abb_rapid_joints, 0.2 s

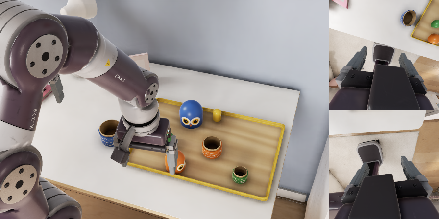R joints 23 -6 30 123 0 33 -23, 291 -289 326, 0 0 -100, 0 -100 0, 94. L joints -16 34 17 85 0 44 16, 485 63 282, 0 0 -100, 0 -100 0, 94. Torso joints 705. Base. Camera -216 -500 1053, 66 21 -72, 23 -97 -7
T_ROB_R: MoveAbsJ [23.1,-6.0,30.0,123.4,0.0,32.7,-23.1], vmax, fine, tool0;
T_ROB_R: g_MoveTo 94.0;
T_ROB_L: MoveAbsJ [-16.4,33.7,17.2,85.0,-0.1,44.1,16.4], vmax, fine, tool0;
T_ROB_L: g_MoveTo 94.0;
Set_torso [704.9];
Set_base [0.0,0.0,0.0];

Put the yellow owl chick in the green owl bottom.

T_ROB_R: MoveAbsJ [22.9,-5.1,30.5,122.8,-0.1,32.0,-22.8], vmax, fine, tool0;
T_ROB_L: MoveAbsJ [-16.3,34.7,17.2,84.4,0.0,43.9,16.3], vmax, fine, tool0;
Set_base [33.2,-2.5,2.3];
